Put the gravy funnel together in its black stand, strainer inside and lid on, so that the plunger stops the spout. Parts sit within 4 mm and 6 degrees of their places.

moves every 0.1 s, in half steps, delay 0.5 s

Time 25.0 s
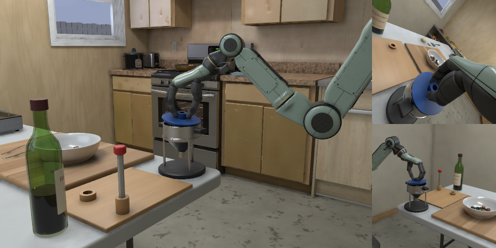C512 R497547529487598511402486510024t519534648i527576649m505579650r484572645e599547499

R498504502496500496500m500501500r500501500
Rt500499500r500502500
Rt500499500i500501500m500501500
Rt500496500i500503500m500503500r500504500
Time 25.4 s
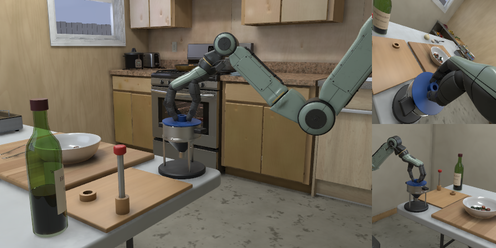C512 R497549529496600503401495511025t519534648i528576650m505579650r484572645e594544502

Rt500494500i500504500m500504500r500504500
Rt501494500m500503500
R500500500i500501500m500500499r500501500
R500484500t501493501i500504500m500502500r500506500
R500466500t500494501i500505500r500509500
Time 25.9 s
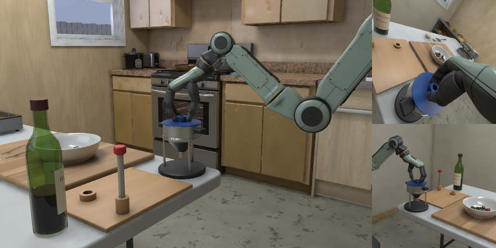C512 R496549529497600501401497511027t519533648i527578650m505581650r484574645e593543503

R495452491t500499500
R492452479m500501500
R481452458t500502500
R472456435
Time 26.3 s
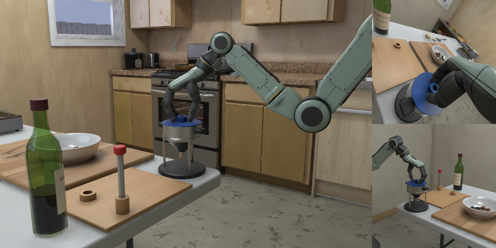C512 R496549529498600501401497511036t520527648i527581650m505583650r484578645e592543503

R467464419
R464472412
R462478410
R462484410
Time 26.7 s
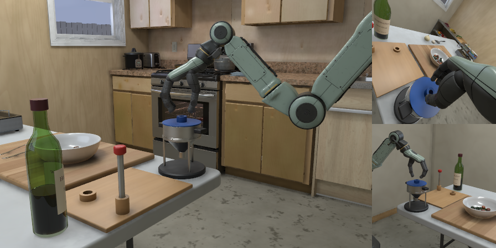C512 R495539526497600501401497511042t520525648i528586650m505586650r484586645e586539503

R461488408
R461494406
R461498408
R461500408
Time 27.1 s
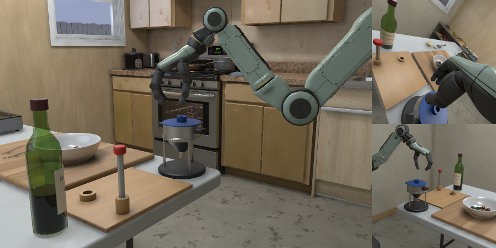C512 R487532508497600501401497511042t520526649i528586650m505586650r484586645e579535495

R461504408498500502500
R463508408
R463512408
R462516410
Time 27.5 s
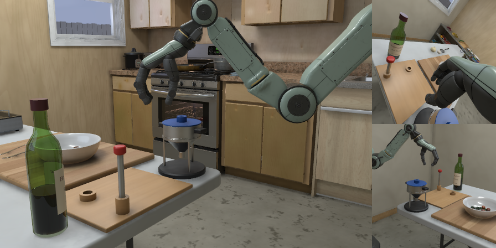C512 R480530490498600502401497511042t520526649i528586650m505586650r484586645e574532487

R464526418
R470532429
R481534454
R491530477
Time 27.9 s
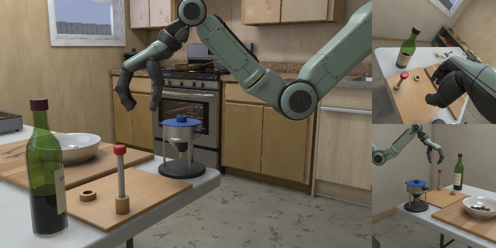C512 R470531466497600501401497511042t520526649i528586650m505586650r484586645e569527473

R499518492
R500504500
hold
hold
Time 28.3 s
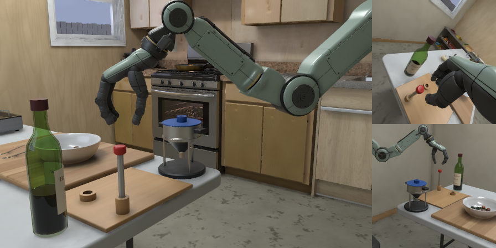C512 R463537449498600501401498511042t520526649i528586650m505586650r484586645e567523466

hold
R500514502
R500530502
R500540500
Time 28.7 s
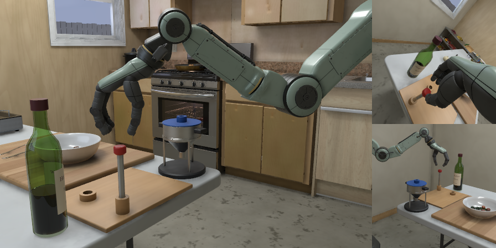C512 R462540447497600501401497511042t520526649i528586650m505586650r484586645e568524465

R500544500t500502500i500499500m500498500r500498500
R502538500t500505500i500496500m500494500r500495500
R502528502t500508500i500492500m500491500r500492500
R500516500t500510500i500490500m500494500r500490500
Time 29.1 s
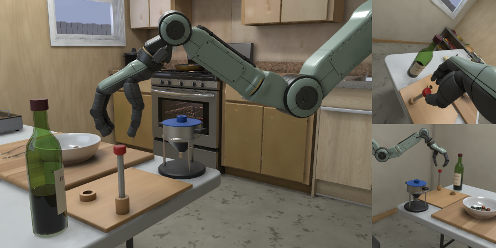C512 R462543447497600501401497511042t520526649i528586650m505586650r484586645e569525466

R500508500t499504500i500496500m500494500r500495500
R500502500t499504500i500496500m500496500r500496500
Rt500503499i500498499m500498499r500496500
Rt501512496i499494498m500497498
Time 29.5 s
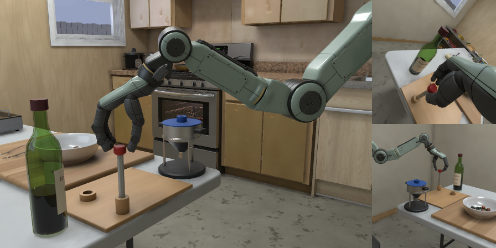C512 R462551447497600501401497511035t520529649i528583650m505582650r484583645e571527466

Rt502516495i499493498m500496498
hold
Ri500491498m501494498r500499500
R500496500t501515496
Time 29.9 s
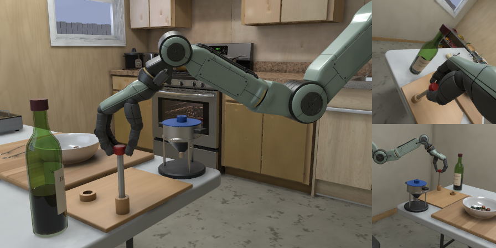C512 R462552447497600501401497511023t520534649i528576650m505577650r484574645e572528466

R500482500i500490497
R500464500t500516496m500493498
R500450500
R502442502t501518495i499490497
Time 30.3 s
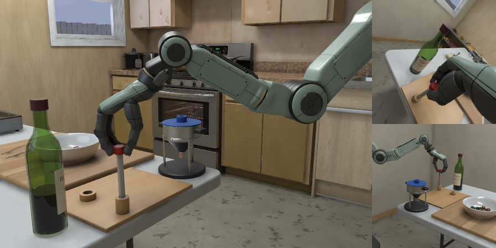C512 R462553447497600501401497511021t520537648i527576650m505577650r484572645e572528467

R505438507500500502500t501520494i499489497m500492497
R510440519502500502500
R522436538504500504500t501521493i500487496m501491497r500499500
R534432554507500505500
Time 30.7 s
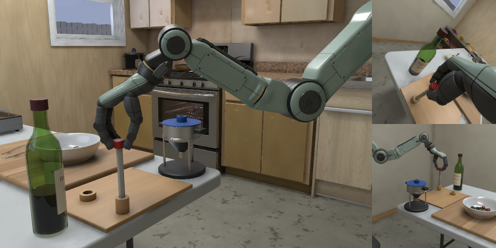C512 R462548447497600501401497511021t520536648i528575650m505577650r484571645e571527466

R542438568507500505500
R545446575507500505500
R547452579506500503500
R548456581504500504500
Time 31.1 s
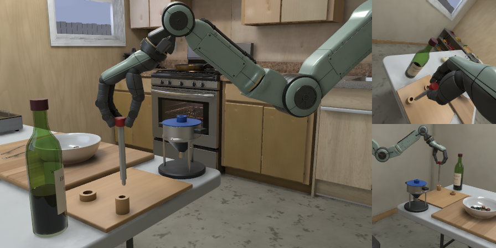C512 R463534450495600502401495511020t520537648i527576650m504577650r484571645e568524466

R548460583504500504500
R550464585506500503500
R550466585507500505500
R550468587507502505500
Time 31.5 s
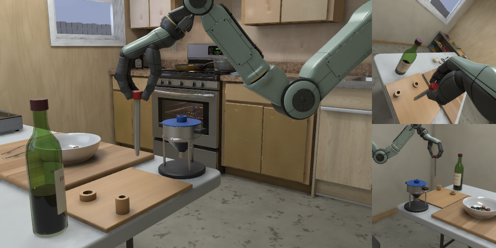C512 R474519468489599507401489510020t520537648i528575650m505577650r484570645e570527473

R552474589506502503500
R552476589506500503500
R550480589507500505500
R550488587507500505500
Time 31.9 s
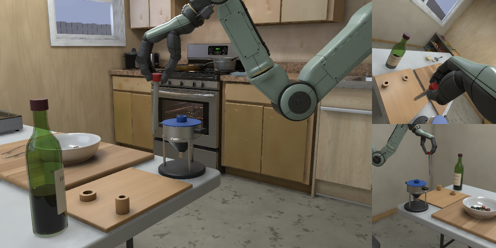C512 R483512484485598510402484510020t520537648i528575650m505577650r484570645e571529480

R547498579506500503500
R540508568504500502500
R527518545504502502500
R515520522
